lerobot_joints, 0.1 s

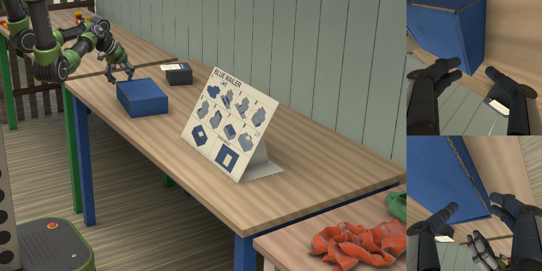R joints -41 3 98 -40 -73 -100, 494 50 127, 24 19 -95, -85 52 -10, 51, tips 0 -35 145, 12 33 147, -12 33 147. L joints 6 6 91 0 -71 -100, 587 185 108, 30 -61 -74, 31 79 -52, 38, tips 0 27 145, 12 -29 146, -12 -27 146. Torso joints 734. Base. Camera -510 -2223 995, 48 77 -42, 85 -53 0
{"right_j1.pos": -41.4, "right_j2.pos": 2.7, "right_j3.pos": 98.4, "right_j4.pos": -40.3, "right_j5.pos": -73.3, "right_j6.pos": -99.7, "right_grip.pos": 40, "right_thumb_x.pos": 0.0, "right_thumb_y.pos": -35.3, "right_thumb_z.pos": 145.1, "right_index_x.pos": 11.5, "right_index_y.pos": 32.8, "right_index_z.pos": 146.7, "right_middle_x.pos": -11.5, "right_middle_y.pos": 33.0, "right_middle_z.pos": 146.6, "left_j1.pos": 5.8, "left_j2.pos": 5.6, "left_j3.pos": 91.2, "left_j4.pos": 0.0, "left_j5.pos": -71.1, "left_j6.pos": -99.6, "left_grip.pos": 30, "left_thumb_x.pos": 0.0, "left_thumb_y.pos": 26.9, "left_thumb_z.pos": 144.6, "left_index_x.pos": 11.5, "left_index_y.pos": -29.5, "left_index_z.pos": 145.9, "left_middle_x.pos": -11.5, "left_middle_y.pos": -27.0, "left_middle_z.pos": 146.1, "t1.pos": 734.3, "forward.pos": 0.0, "left.pos": 0.0, "turn_left.pos": 0.0}

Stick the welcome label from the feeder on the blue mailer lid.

{"right_j1.pos": -26.4, "right_j2.pos": 5.8, "right_j3.pos": 98.0, "right_j4.pos": -26.7, "right_j5.pos": -75.5, "right_j6.pos": -101.3, "right_grip.pos": 34, "right_thumb_x.pos": 0.0, "right_thumb_y.pos": -30.4, "right_thumb_z.pos": 145.1, "right_index_x.pos": 11.5, "right_index_y.pos": 27.9, "right_index_z.pos": 146.7, "right_middle_x.pos": -11.5, "right_middle_y.pos": 28.0, "right_middle_z.pos": 146.6, "left_j1.pos": 10.1, "left_j2.pos": 9.2, "left_j3.pos": 84.4, "left_j4.pos": 6.9, "left_j5.pos": -69.9, "left_j6.pos": -76.0, "left_grip.pos": 31, "left_thumb_x.pos": 0.0, "left_thumb_y.pos": 28.5, "left_thumb_z.pos": 145.6, "left_index_x.pos": 11.5, "left_index_y.pos": -29.5, "left_index_z.pos": 147.0, "left_middle_x.pos": -11.5, "left_middle_y.pos": -27.6, "left_middle_z.pos": 146.6, "t1.pos": 734.4, "forward.pos": 0.0, "left.pos": 0.0, "turn_left.pos": 0.0}
